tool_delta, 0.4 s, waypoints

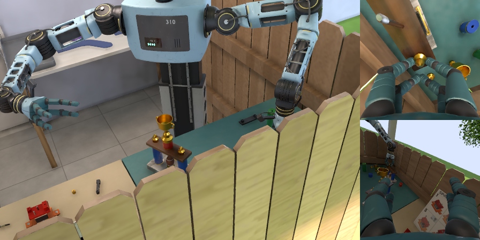R -419 646 874, 93 7 -37, -32 -35 -88, 112, tips 19 -66 131, 19 66 131, -19 66 131, -19 -66 131. L 295 881 948, 1 100 0, 5 0 100, 17, tips 19 16 130, 19 -16 131, -19 -5 128, -19 5 128. Base. Camera 1035, -5 62 78, 100 8 0

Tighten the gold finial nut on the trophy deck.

R499500499500500500500 L503500499500500501512t499507500i500493500m500490501r500510501 B500500500
